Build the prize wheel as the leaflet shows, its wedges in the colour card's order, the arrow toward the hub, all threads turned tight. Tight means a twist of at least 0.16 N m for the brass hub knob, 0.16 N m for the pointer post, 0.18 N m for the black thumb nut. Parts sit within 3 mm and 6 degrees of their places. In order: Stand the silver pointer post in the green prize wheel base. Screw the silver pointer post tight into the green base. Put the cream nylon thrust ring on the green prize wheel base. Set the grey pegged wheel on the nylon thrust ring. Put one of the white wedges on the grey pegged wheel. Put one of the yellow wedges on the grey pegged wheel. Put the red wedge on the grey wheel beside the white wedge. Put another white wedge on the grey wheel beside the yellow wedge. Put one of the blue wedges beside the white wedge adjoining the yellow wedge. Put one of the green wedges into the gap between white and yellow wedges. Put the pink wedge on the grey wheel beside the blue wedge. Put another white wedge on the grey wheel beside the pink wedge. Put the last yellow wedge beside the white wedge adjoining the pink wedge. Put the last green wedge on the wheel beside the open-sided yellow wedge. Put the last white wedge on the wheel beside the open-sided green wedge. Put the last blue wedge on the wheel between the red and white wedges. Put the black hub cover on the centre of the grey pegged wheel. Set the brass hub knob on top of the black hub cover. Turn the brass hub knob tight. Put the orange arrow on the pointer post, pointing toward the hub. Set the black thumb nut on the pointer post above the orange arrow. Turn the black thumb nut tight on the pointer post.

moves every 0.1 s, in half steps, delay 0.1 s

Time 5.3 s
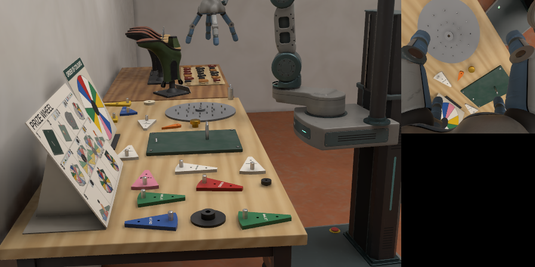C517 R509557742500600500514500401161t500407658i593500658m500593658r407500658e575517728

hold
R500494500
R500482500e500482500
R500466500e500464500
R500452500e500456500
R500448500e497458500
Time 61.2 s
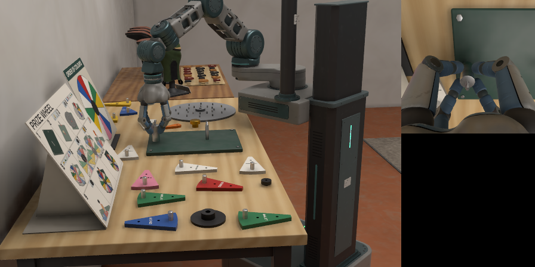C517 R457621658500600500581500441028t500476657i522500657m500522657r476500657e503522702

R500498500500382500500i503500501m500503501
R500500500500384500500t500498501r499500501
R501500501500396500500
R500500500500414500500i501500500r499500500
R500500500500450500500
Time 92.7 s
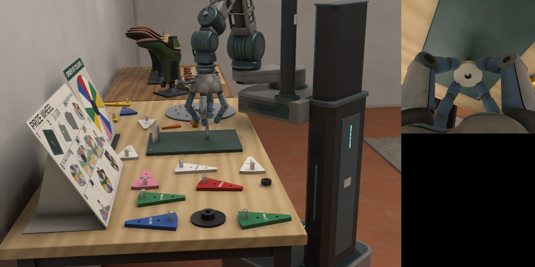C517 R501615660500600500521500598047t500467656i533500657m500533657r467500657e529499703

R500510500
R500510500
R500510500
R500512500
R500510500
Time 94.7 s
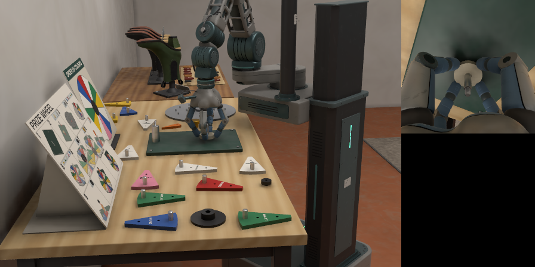C517 R501627660500600500521500598047t500467656i533500657m500533657r467500657e524503694

R500510500m501488495
Rm501488495
R500500500m501488496
Rm501488496
Rm502488496
Rm502488496
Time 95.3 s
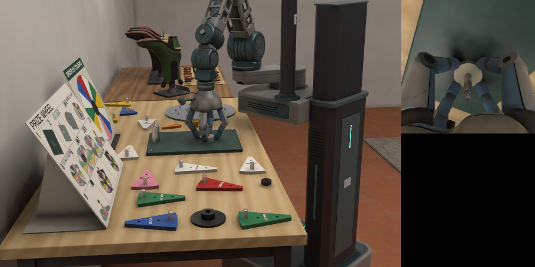C517 R501629659500600500521500598047t500467657i533500657m500533657r467500657e523504693

Rm502488496
Rm502488496
Rt500505498i492500497m501491497r508500497
Rt500501499i498500499m500497499r502500499
Rt500499500i501500500m500501500r499500500
Rt500497500i503500500m500504500r497500500
Rt500496500i504500500m500504500r495500500
Rr496500500
Rt500499500m500502500
Rr498500500
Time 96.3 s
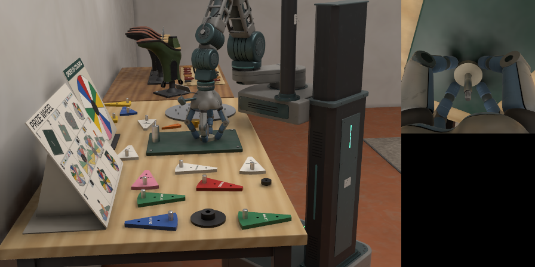C517 R501629659500600500521500598056t500462656i537500657m500537657r463500657e523504693

R501496501r498500500
R501478501
R499458501t500499500i501500500m500501500r498500500
R499436501t500498501m500502500
R500426503
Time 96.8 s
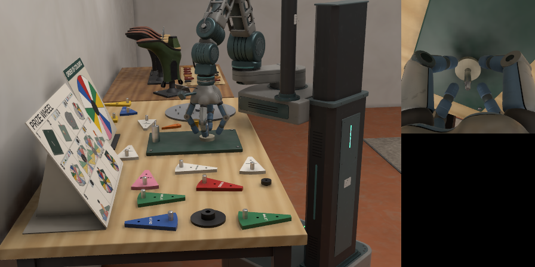C517 R501623660500600500521500598057t500462656i539500657m500538657r461500657e525502696

R501432510i501500500
R499446525500498500500
R496462554500494500500
R495474582500492500500
R493484606500492500500
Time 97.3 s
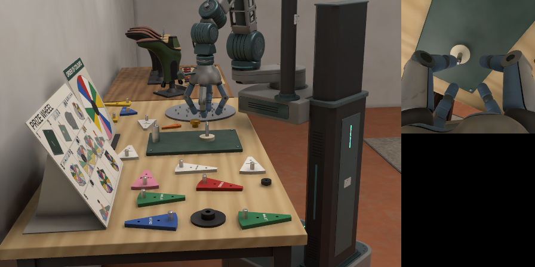C517 R501608668499600499518501598061t500460657i540500657m500540657r460500657e533497711

R494490619501490499500e523496594
R492496626501490499500e517498600
R491498627501490499500e515500598
R492500626500490500500e521500593
R493500624500490500500e527500584
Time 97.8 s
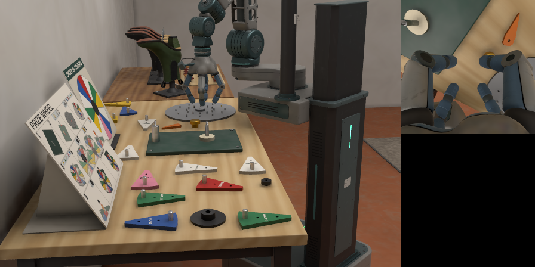C517 R499606700500600499509501600061t500460657i540500657m500540657r460500657e539496737

R492500626501490499500e530502576
R491500627501490499500e533504567
R491502627500490500500e535504558
R492504626501490501500e530502546
R492508626501490501500
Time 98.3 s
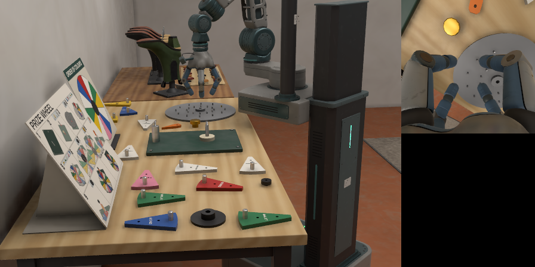C517 R497607733500600499499501600061t500460657i540500657m500540657r460500657e548497756

R492516620500490500500
R494528607501492499500
R495536585503492500500
R496540554501494501500
R498536527501496501500
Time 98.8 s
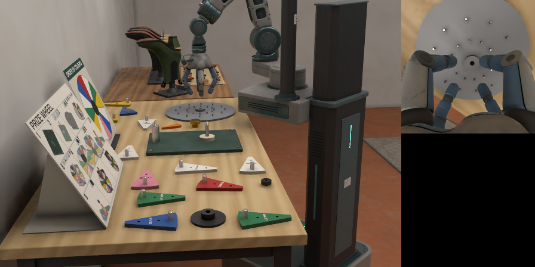C517 R495613760500600499491501600061t500460657i540500657m500540657r460500657e548498764

R498520510
R500506503
hold
hold
R499516499r501500500
